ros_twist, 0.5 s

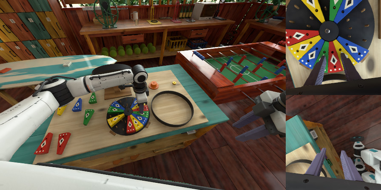R 329 -349 183, 0 0 -100, -96 27 0, 45. L 476 64 54, 0 0 -100, 94 34 0, 45. Base. Head 7 49. Camera 148 9 558, 65 8 -75, 12 -99 0

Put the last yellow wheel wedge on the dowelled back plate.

right_twist: {linear: {x: 0.000, y: 0.000, z: 0.000}, angular: {x: 0.00, y: 0.00, z: 0.00}}
right_gripper: {position: 0.045}
left_twist: {linear: {x: -0.001, y: 0.013, z: 0.112}, angular: {x: 0.00, y: -0.01, z: 0.04}}
left_gripper: {position: 0.045}
cmd_vel: {linear: {x: 0.000, y: 0.000}, angular: {z: 0.000}}
head: {pan: 0.00, tilt: 0.00}
